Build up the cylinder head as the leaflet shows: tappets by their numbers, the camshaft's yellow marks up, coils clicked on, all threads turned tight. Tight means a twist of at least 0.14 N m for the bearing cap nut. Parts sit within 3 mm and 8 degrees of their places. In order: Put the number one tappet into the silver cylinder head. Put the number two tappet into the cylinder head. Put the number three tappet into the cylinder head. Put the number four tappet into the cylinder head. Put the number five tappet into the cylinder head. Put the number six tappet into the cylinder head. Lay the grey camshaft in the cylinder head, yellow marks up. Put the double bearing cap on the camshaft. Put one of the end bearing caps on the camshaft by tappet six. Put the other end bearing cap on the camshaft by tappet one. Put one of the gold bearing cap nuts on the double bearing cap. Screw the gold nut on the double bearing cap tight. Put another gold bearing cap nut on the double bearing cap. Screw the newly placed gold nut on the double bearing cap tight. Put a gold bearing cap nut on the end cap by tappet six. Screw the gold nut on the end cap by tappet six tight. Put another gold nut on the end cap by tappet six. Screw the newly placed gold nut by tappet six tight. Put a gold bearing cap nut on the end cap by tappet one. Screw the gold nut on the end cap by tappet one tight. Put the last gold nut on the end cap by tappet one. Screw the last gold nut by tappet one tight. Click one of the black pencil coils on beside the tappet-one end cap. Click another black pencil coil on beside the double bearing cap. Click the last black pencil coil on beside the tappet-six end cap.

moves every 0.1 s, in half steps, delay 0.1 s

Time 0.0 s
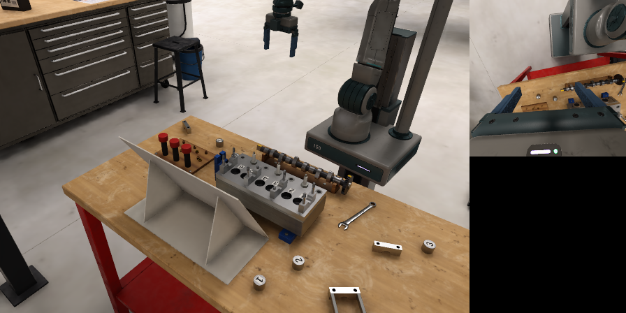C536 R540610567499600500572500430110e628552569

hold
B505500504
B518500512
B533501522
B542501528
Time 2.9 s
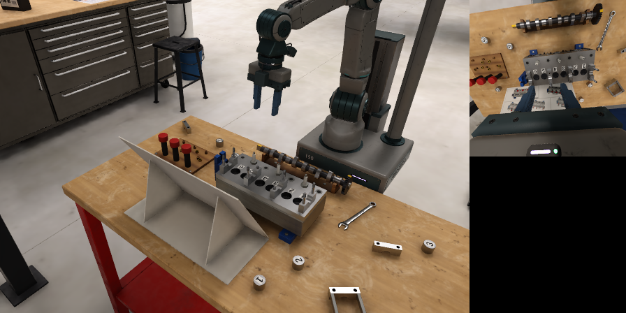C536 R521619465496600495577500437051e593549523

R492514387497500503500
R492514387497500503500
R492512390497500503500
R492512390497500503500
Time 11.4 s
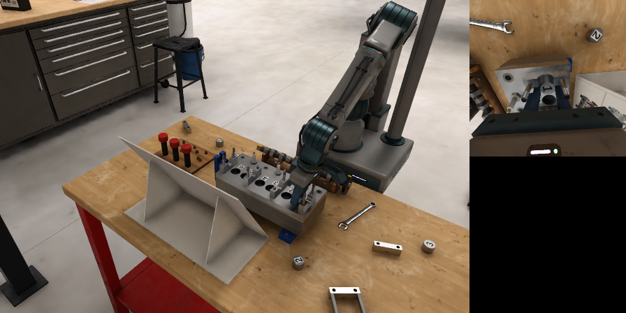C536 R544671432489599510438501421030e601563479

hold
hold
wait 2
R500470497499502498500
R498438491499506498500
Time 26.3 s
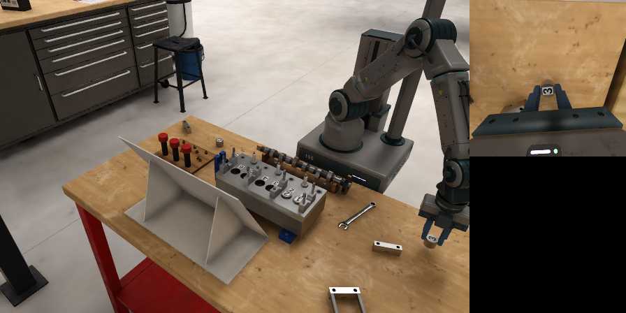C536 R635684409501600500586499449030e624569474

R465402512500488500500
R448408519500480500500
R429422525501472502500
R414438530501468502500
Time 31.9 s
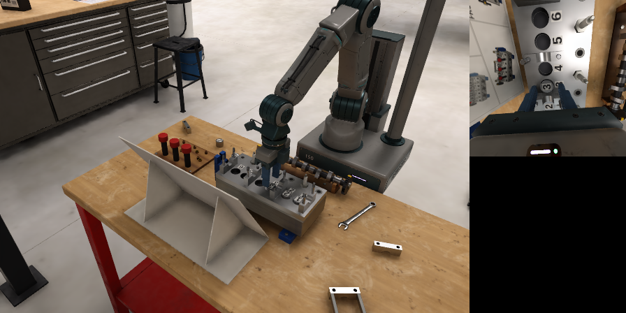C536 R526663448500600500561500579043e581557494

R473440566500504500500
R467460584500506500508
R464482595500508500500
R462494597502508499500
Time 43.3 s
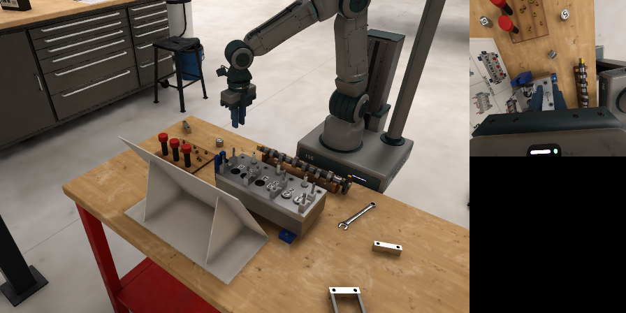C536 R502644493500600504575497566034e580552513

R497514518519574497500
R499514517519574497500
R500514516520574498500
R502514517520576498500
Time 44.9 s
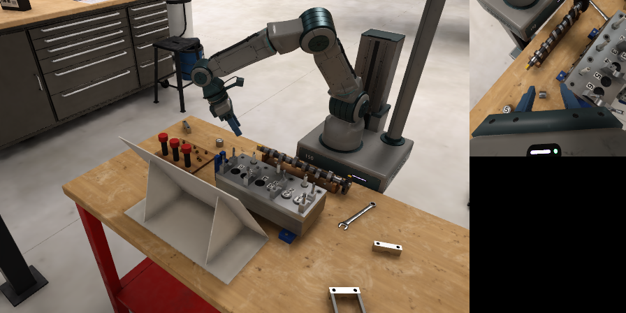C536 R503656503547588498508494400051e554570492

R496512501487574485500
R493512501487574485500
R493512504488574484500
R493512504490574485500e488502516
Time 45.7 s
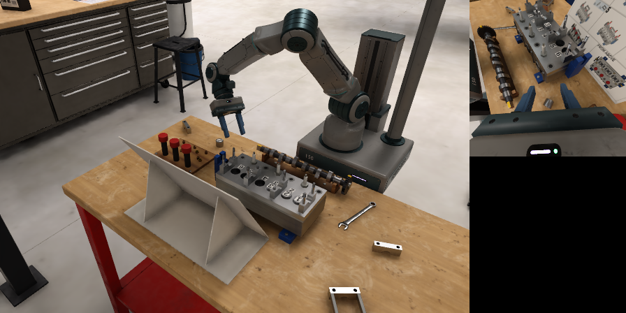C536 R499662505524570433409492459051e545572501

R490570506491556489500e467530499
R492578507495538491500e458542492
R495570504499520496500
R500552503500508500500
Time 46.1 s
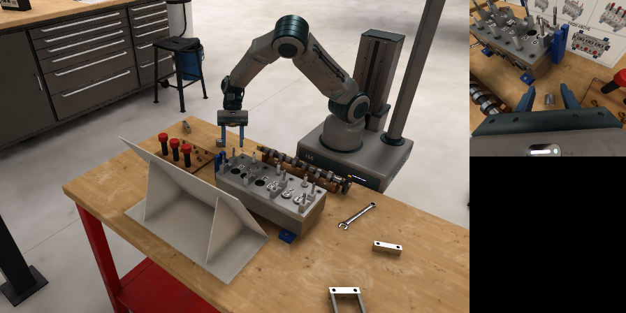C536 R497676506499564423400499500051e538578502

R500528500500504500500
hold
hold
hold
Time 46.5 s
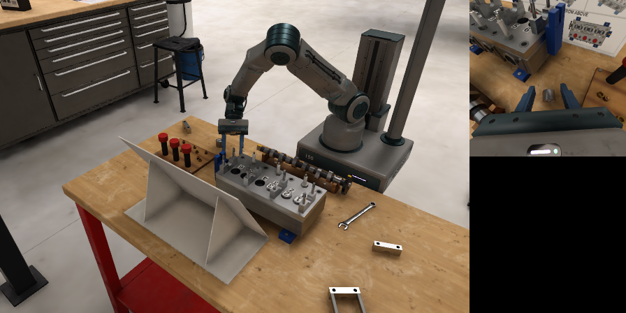C536 R497684506496564423400500505051e534582502

hold
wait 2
R500516500500498500500
R500532500500496500500
R500538500
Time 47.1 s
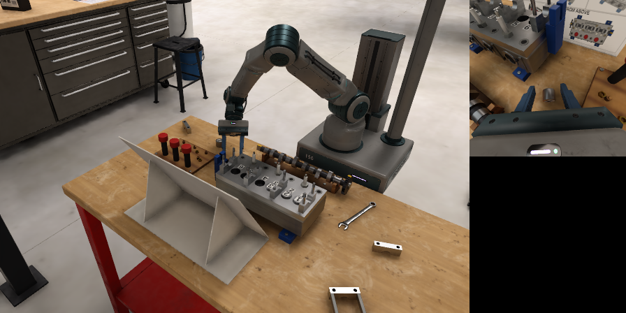C536 R497686506497564423400500504051e533583502

R500534500
R500528500
R498522501
R500512500
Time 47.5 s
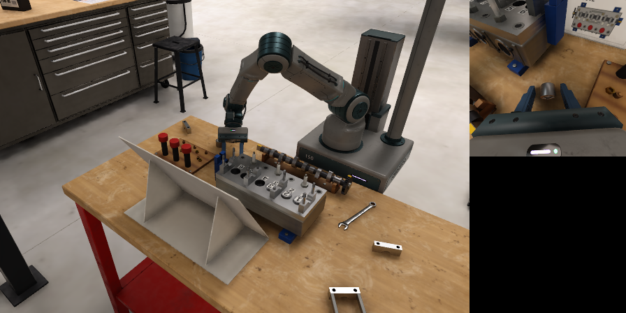C536 R497693506497564423400500503051e529588502

hold
hold
R500500500500500500460
R500500500500500500460
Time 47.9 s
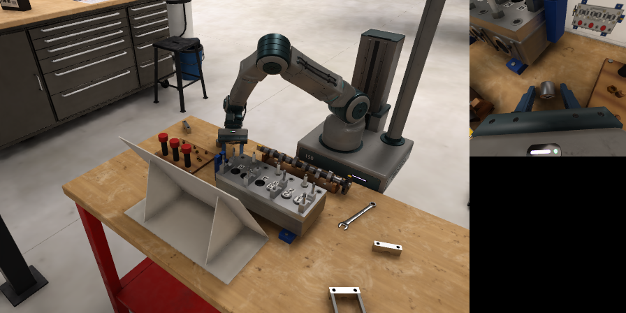C536 R497694506497564423400500503046e528589502

R500500500500500500470
hold
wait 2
R501470502503494503500e518480490
R503442503508484506500
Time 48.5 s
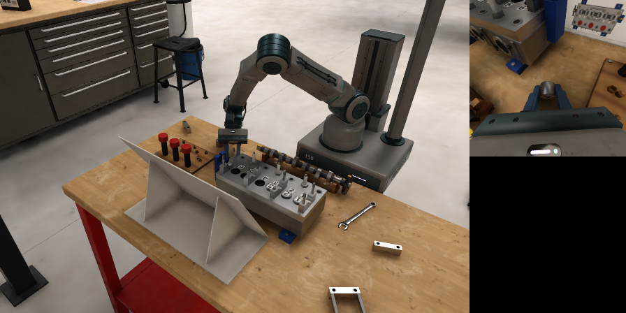C536 R497694506497564423400500503030e528589502

R507442505519464513500
R507462508528446520500
R504484510534438524500
R506500513535436525500e534490457
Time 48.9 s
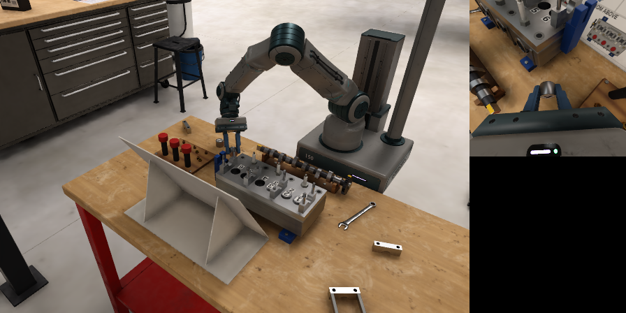C536 R498683508511576436405490472030e536581498

R505506514535436525500
R502506514535436525500
R500506516535436525500
R500506516535436525500
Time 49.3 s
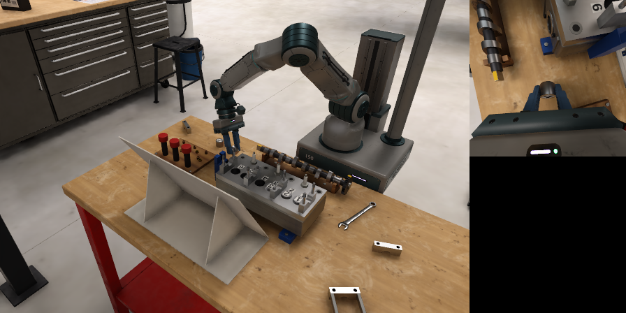C536 R498684511518592466432487428030e544579489

R499504514535436525500e550492454
R496502514532436525500
R494504508515438532500
R493504504495438536500
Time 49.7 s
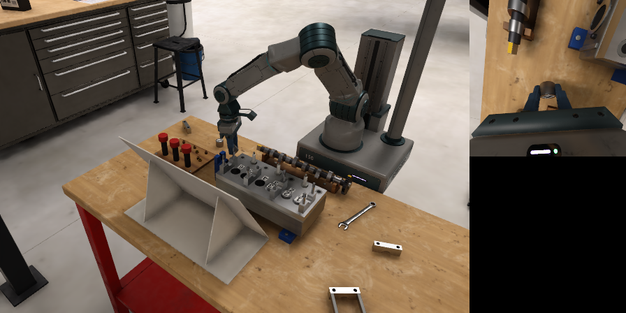C536 R498685514508600496476498403030e554576481

R494502502486436539500
R493502498483436539500e514446594
R495500497483438539500
R496498498485440537500
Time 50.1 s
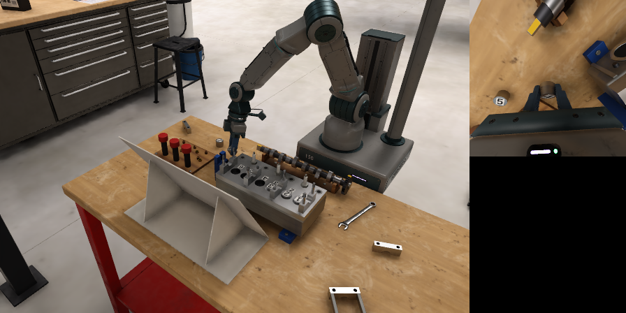C536 R496686514483597483525488404030e560564496

R497498497485442534500e490486567
R499498496485440534500
R498502494485438537500
R499504496485438537500
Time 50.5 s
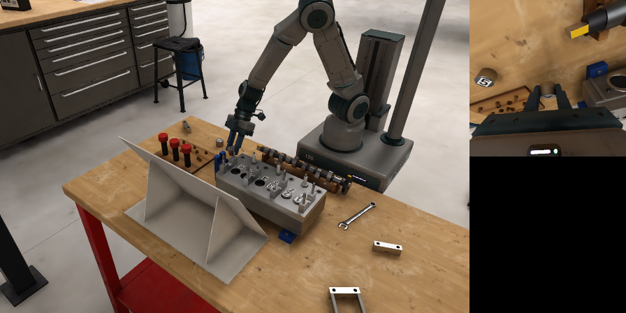C536 R496686513471589465562490422030e557561512

R500518497487450530500
R500534497492468521500
R502530499
R500514500500496503500
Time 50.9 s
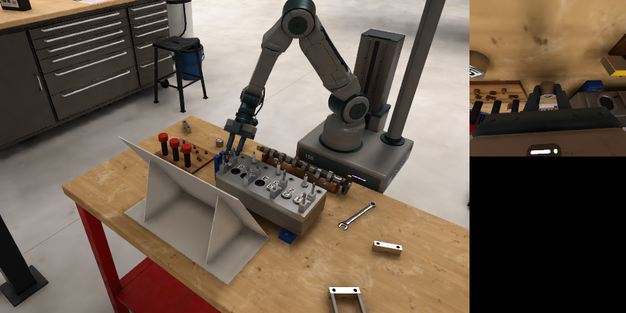C536 R495691512468577445587501451030e546567517

hold
hold
hold
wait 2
R500506500
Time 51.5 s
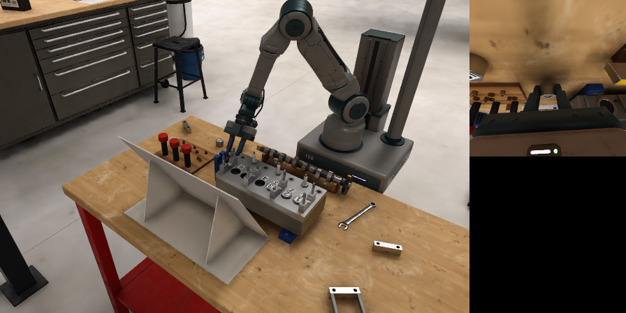C536 R495691512468577445587502451030e544568517

R500512500
R500514500
R501512502
R500506500
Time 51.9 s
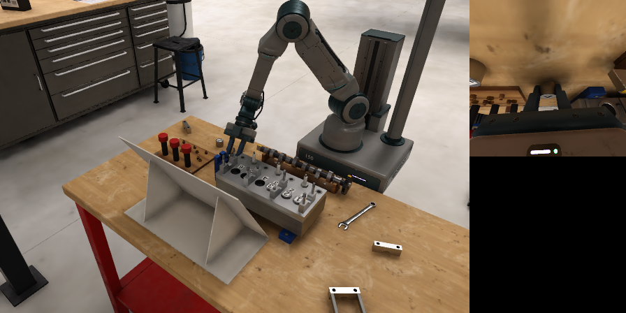C536 R495694512468577445587502451030e542570517

R502502499
hold
hold
R500502500500498500522
hold
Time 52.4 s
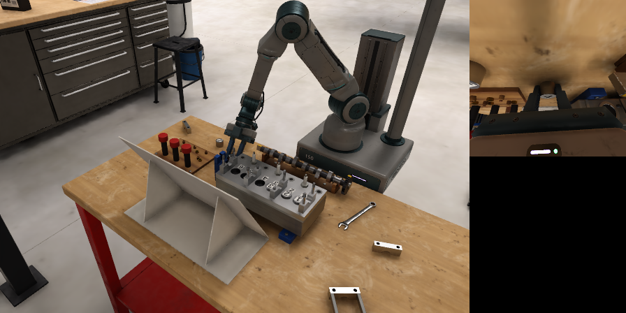C536 R496694512467577445587502451030e542570517

hold
hold
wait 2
R500474500503514495500
R498452501505530490500
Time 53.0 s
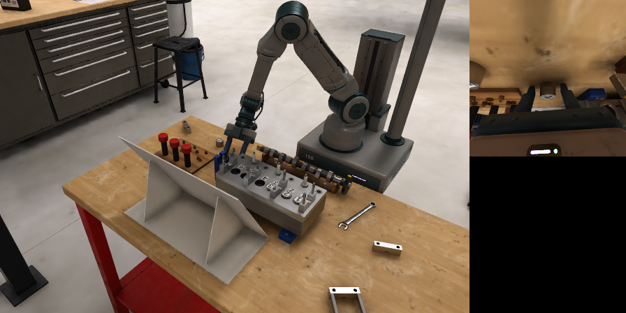C536 R496694512468577445588502452052e541570517

R498458504508546485500
R495478507510560478500
R495488507513568475500
R498488507513568475500e551478474
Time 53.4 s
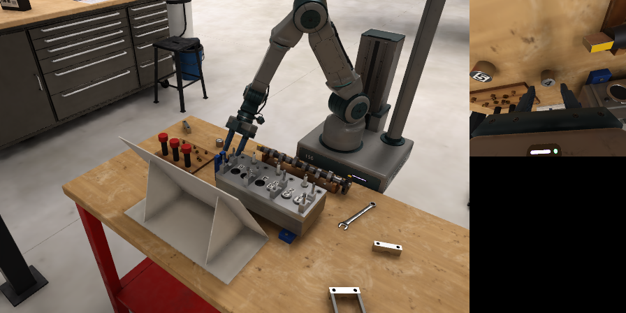C536 R495687513462584461567496426052e555561515

R500488506511560479500e538488467
R498490504510550484500e527496464
R498492504508546485500e520504453
R500492506507548483500e518514429
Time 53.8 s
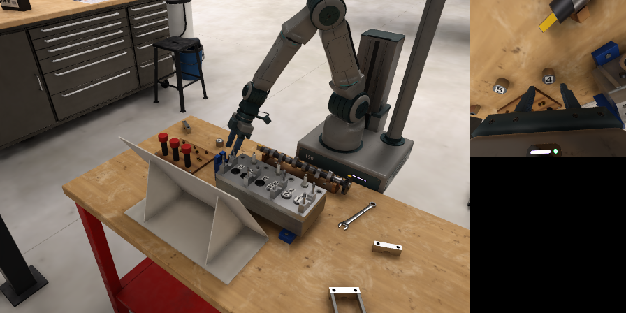C536 R495684514464592485528495404052e564558508

R501492504507552483500
R501488502504554483500
R503486500496562480500
R504486499487568479500
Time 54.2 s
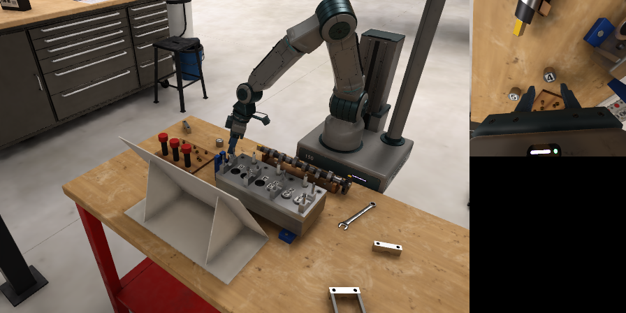C536 R495682515474596501490498400052e568563491

R505486496484570479500
R503486495482570479500
R502486493482570479500e473530473
R503488495482570479500e472528480
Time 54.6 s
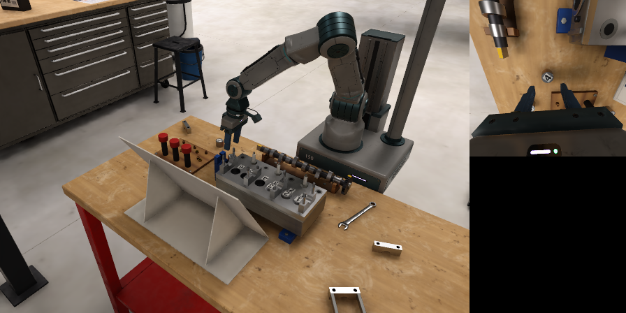C536 R496679514490600499442494419052e565570480

R503492492484568479500
R502500493486560481500
R500520497489540488500
R500532497492522494500
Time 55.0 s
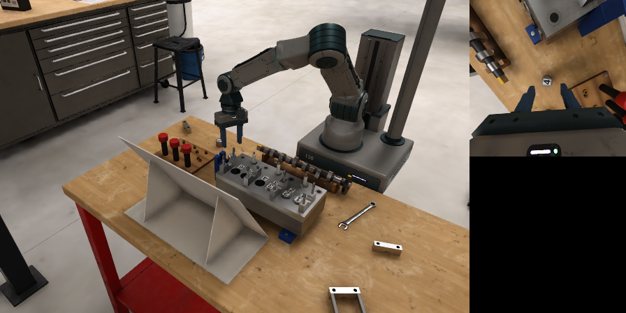C536 R497678513503599489409498458052e559576477

R502520499
R500506500
hold
R500500500
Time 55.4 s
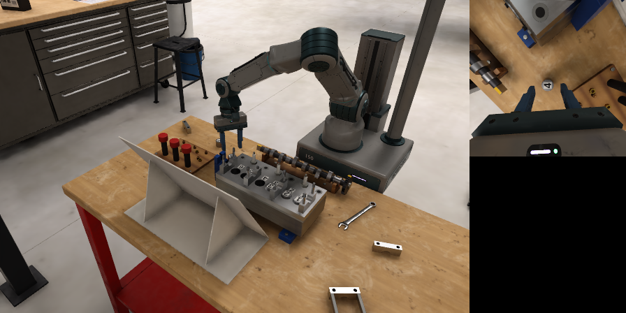C536 R497682513505599485406500467052e555578478

hold
hold
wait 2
R500516500502508499500
R502532499502514499500
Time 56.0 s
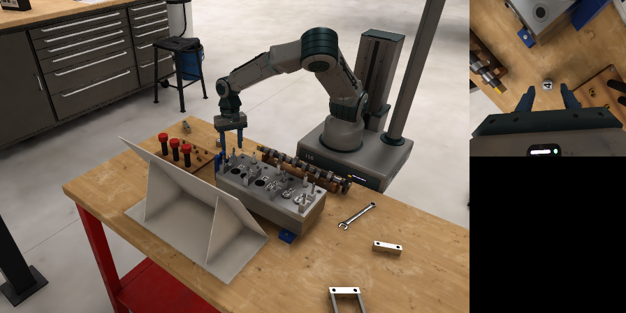C536 R497682513505599485406500467052e555578478

R502536499500510500500e485522489
R501532502
R501528502500502500500
R500522500
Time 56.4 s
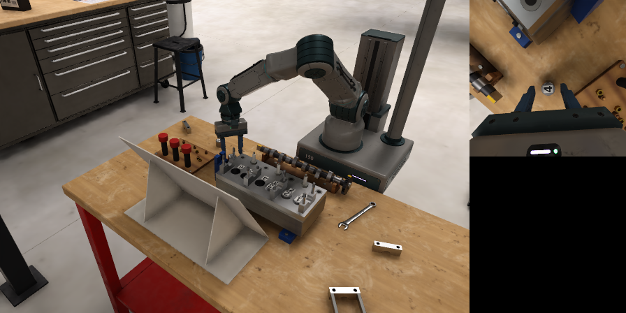C536 R497689512505599485404500473052e552582476

R500512500
hold
hold
R500498500500500500460
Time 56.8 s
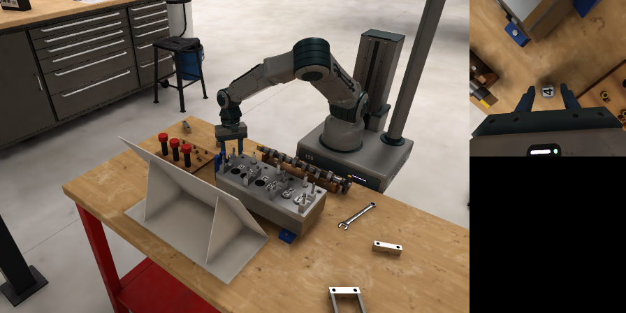C536 R497692513504599485404500474052e551584475

R500498500500500500460
R500500500500500500460
R500500500500500500490
R500500500500500500490
R500500500500500500490
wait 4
R500474500
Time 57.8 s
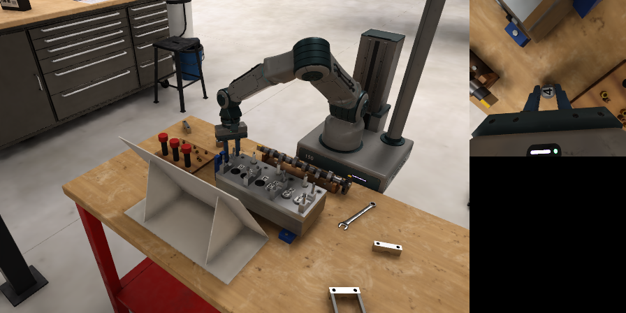C536 R497692513504599485404500474030e551584475

R500446500
R500418500e541462507
R502402499500496500500e549458510
R505394493500486500500e554454516
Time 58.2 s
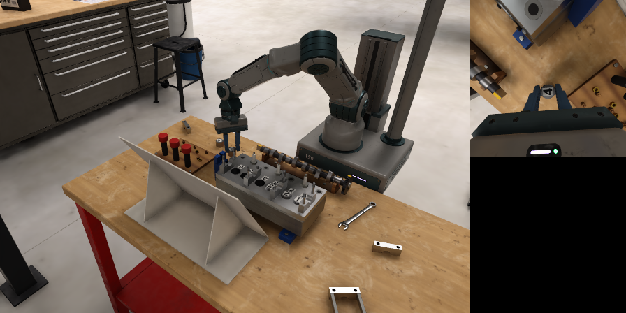C536 R497681513504599485404500474030e556578477

R508394485500474500500e555454521
R512406474500454500500e552458523
R515422466500436500500
R517446461500428497500
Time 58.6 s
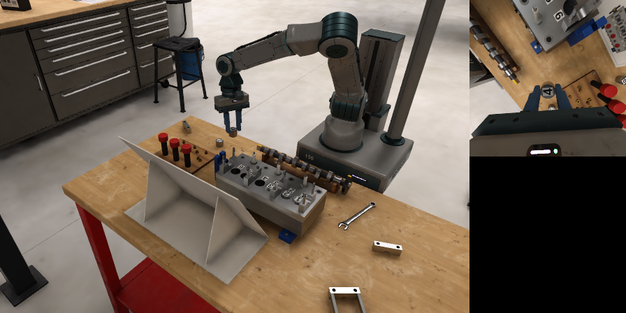C536 R498659509506599486411499454030e568568481

R517466459500424497500
R516480457500422500500
R518488457500422500500e523488511
R517492459500424500500e519492507
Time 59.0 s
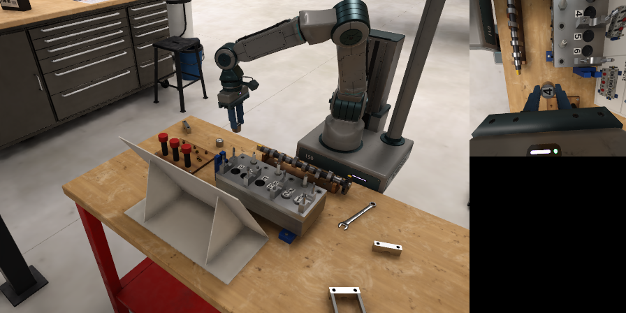C536 R501651502512599491444500417030e576562486

R516494457502424499500
R515494460502422499500
R515494460500422500500
R514494458499424498500
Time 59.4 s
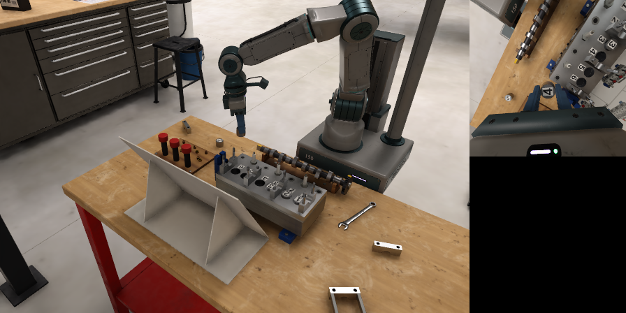C536 R506649492515599502507501400030e580560489

R514494458499424498500e517492507
R514494458500424500500
R516494457500422500500
R513492457500422500500
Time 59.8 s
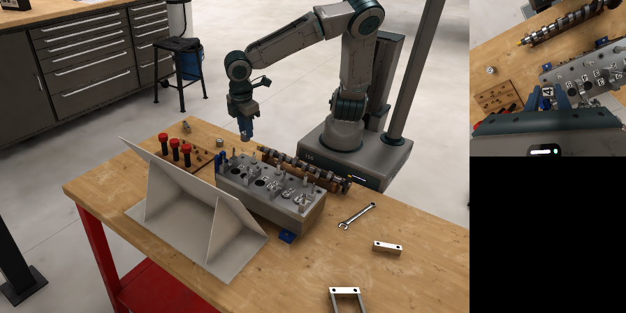C536 R509647482512599509561500420030e583558491

R511492458500424500500
R513494457500424500500
R513494457500422500500e514494509
R513494457500422500500e514494507
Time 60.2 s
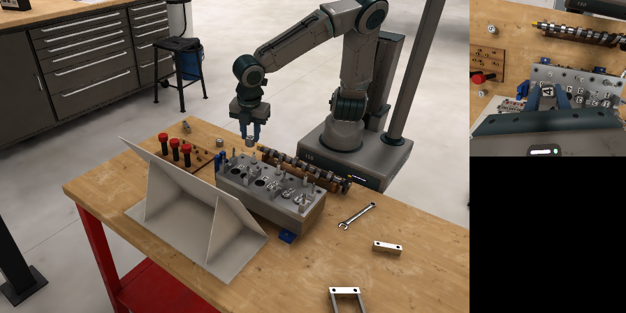C536 R512646473505599514595500468030e586556494

R513494457500424500500e511494509
R513496457499424498500e508496512
R513500454499422498500e506496510
R513514454498422501500e504498505
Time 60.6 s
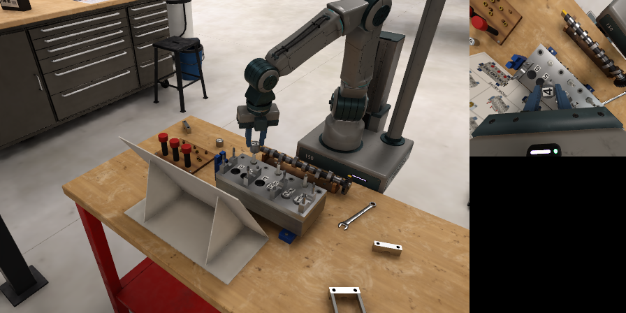C536 R515645464496599514597500526030e588555496

R513532457500426500500
R511556464500440500500
R507572475500456500500
R505566488498476501500
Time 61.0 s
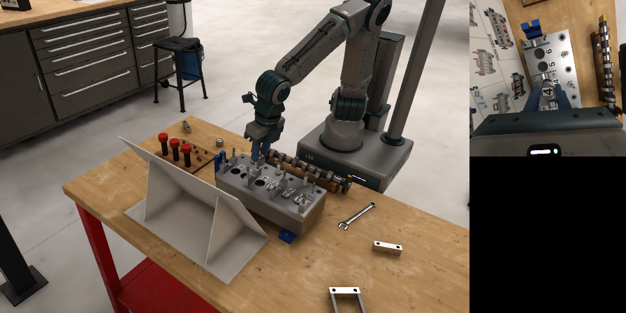C536 R517652454489599510570500572030e588556495

R502552496498490501500
R500528500
hold
hold
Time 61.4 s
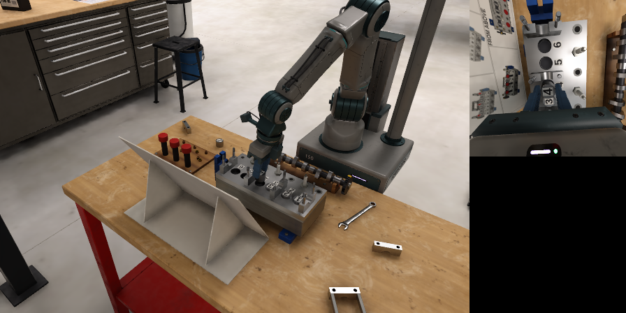C536 R518663452488599508561501579030e586558490

hold
hold
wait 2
R500508500
R500516500500500497500
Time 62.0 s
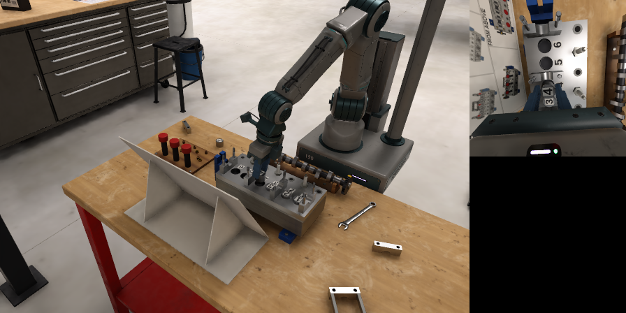C536 R518663453488599508561501579030e586558490

R500518500
R500516500500500500500
R501516502
R500518500
